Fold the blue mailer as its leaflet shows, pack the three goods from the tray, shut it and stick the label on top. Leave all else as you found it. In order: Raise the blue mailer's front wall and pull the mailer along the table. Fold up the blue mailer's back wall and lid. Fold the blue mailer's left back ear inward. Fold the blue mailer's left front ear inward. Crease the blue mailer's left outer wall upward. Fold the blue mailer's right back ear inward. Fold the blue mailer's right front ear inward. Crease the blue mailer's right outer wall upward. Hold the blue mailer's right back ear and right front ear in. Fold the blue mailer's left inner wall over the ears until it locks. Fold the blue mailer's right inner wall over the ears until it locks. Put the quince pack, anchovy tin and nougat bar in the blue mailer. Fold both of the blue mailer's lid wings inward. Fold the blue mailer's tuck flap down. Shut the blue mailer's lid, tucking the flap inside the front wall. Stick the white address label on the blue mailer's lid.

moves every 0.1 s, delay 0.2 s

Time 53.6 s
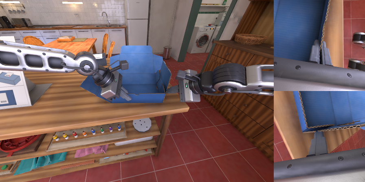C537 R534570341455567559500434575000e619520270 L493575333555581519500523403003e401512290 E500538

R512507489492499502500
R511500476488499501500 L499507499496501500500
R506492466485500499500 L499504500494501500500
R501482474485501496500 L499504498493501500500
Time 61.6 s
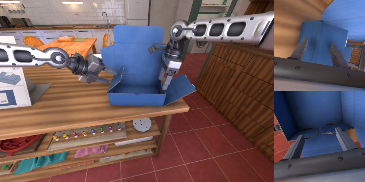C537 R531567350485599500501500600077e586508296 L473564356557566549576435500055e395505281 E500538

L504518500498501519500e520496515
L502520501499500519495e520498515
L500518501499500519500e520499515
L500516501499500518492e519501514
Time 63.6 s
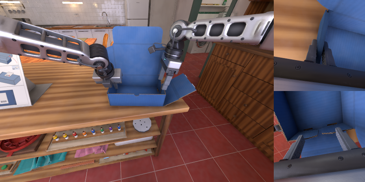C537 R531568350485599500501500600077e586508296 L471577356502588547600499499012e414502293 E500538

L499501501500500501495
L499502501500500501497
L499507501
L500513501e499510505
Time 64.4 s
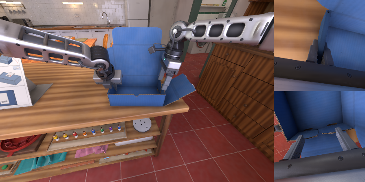C537 R531568351485599500501500600078e586508297 L471578357500587549600500499010e413505295 E500538

L500520503
L500521503
hold
hold
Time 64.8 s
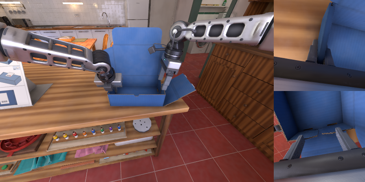C537 R531568351485599500501500600077e585508297 L471582356500590544600500499010e414507296 E500538

L500518504504500500515
L500511504
R501507501499500499460 L499503504
R504492500499502500460 L499493505
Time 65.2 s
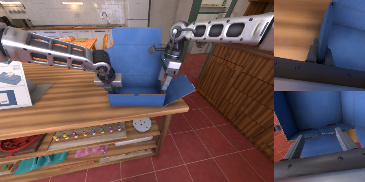C537 R531568350485599500501500600077e586508296 L471582355501590543600500499025e414507296 E500538

R509476499499505502460 L500483505504499500500
R511469498499510506479 L502466502
R511476497498514508500 L504454500
R513483498497516509500 L513453500e508479492
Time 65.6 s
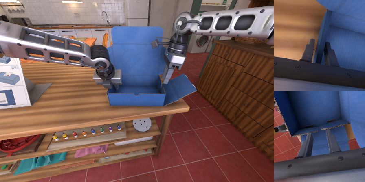C537 R534560349481598499509502600020e589506293 L471574356500589546600500499025e413504293 E500538

R514486499497516509500 L523459500e519480497
R517488499498516509500 L535477500
R518489499498516509500 L541499500500500500535
R519491499497516509500e520501484 L535524500
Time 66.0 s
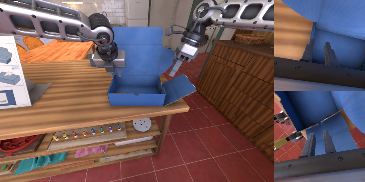C537 R540553348468595502532509594020e597506288 L480557356500588547600500499025e420496292 E500538

R519493500497516509500 L523541500
R519495501497517509500 L512549500
R520497501497517509500 L506549500
R520498501497516509500 L502541500
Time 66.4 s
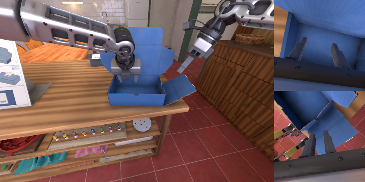C537 R548549348457590508552518583020e606507281 L491572356500588547600500500060e430502299 E500538

R519500502498516509500 L500531500
R519502502498516509500 L499516500
R518504503497516509500 L500510499
R517507505497516509500 Le503501501
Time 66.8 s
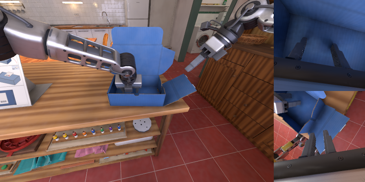C537 R557549349447583517568529568020e614512274 L492583356500588548600500499060e432507302 E500538

R516508505497516509500
R515510505497516509500
R513511506497516509500
R511512507497516509500
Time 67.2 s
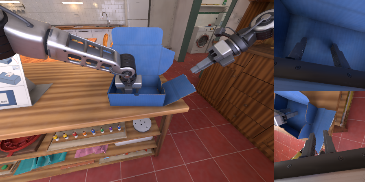C537 R564552350442577527577542548020e619517268 L492584356500588548600500499060e432506301 E500538

R510513507497516509500
R508515506497517509500
R506516506497517509500e506506489
R504516506497516509500
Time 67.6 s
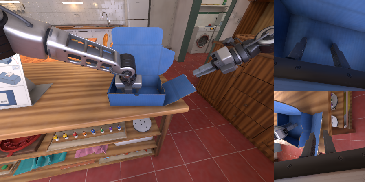C537 R568557353440570539580555526020e623521263 L492583356500588548600500499060e432506301 E500538

R503516506498516509500
R501521505498515508500
R500522504498512507500
R500514503499507504500
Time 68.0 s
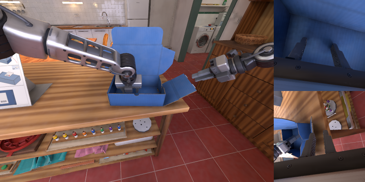C537 R569565355441563551575566505020e625524259 L492583356500588548600500499060e432506301 E500538

R500506502
hold
hold
hold
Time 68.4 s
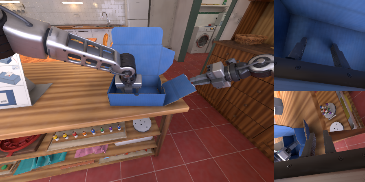C537 R569568355442562554573568500020e625525259 L492583356500588548600500499060e432506301 E500538

hold
hold
R500501502
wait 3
R489509500499501503500
R476513500499501506500
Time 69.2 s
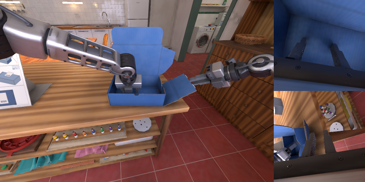C537 R569568356442562554573568500020e625525259 L492583356500588548600500499060e432506301 E500538

R467500500500500510500
R464483501500500512515
R462479500500500513500
R461482501500500511528
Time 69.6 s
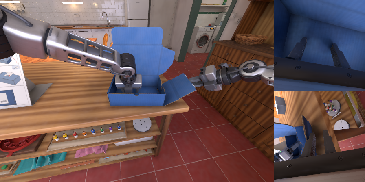C537 R558569356436555554565576499020e624525263 L492583356500588548600500499060e432506301 E500538

R460487501499499503500e487481519
R460491501499498494505
R462498501499498487500e473461525
R467506501498498484500e468462525
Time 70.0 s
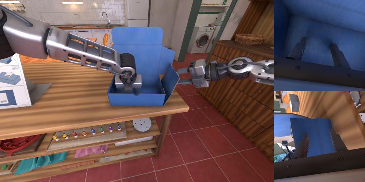C537 R541562356431549553558582499055e618518270 L492583356500588548600500499060e432506301 E500538

R475511501498498482500e468468522
R482513501498498481500e471477519
R489516501498499481500e475486517
R493517501497499482500e479493516
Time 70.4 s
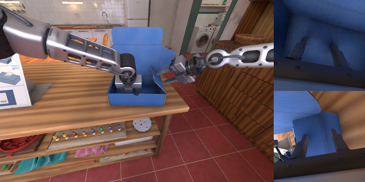C537 R529564356444566550576565500055e605504280 L492583356500588548600500500060e432506301 E500538

R497517501498499482500e480496515
R498519501498499481495e479498515
R500518501499500481500e480499514
R501516501499500482491e481501514
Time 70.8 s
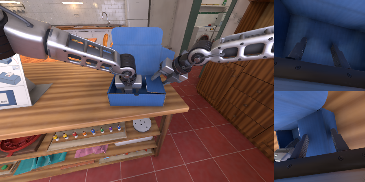C537 R526569356464580548591542499055e596501286 L492583356500588548600500499060e432506302 E500538

R503516501499500482500e481503514
R503517501499500482490e481505514
R504517501499500484490e482505513
R502517501499500488490e486506511
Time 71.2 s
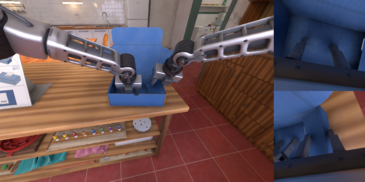C537 R528574356488587548599514499037e588501291 L492583357500588548600500500060e432506302 E500538

R503513501499500494500
R500509500498499499490
R504507500498499501490
R507506500498499500490
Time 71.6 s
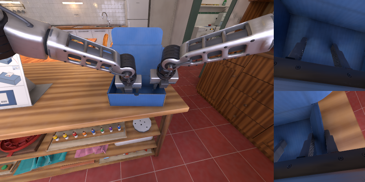C537 R529577356501587549600499498025e584502294 L492583357500588548600500500060e432506302 E500538

R507504500498499499490
R506503500498500498490
R506501500
R505500500
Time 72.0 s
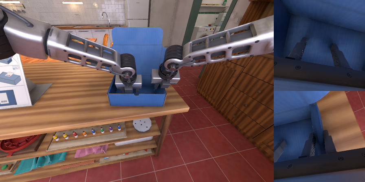C537 R530577356498588548600503499021e586502293 L492583356500588548600500499060e432506301 E500538

R505500500499500497490
R504500501499500497491
R503501501499499497492
R502501501499499498493
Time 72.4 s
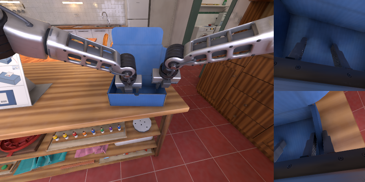C537 R530577356499588548600502498014e586502293 L492583356500588548600500499060e432506301 E500538

R501502501500500499495
R500502501500500499495
R500502501500500499495
hold
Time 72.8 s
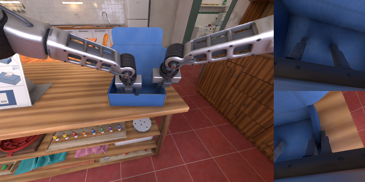C537 R531577356501588547600500498009e586502293 L492583356500588548600500499060e432506301 E500538

R500503501500499500509
R500507501
R500513500
R500519500499500500509
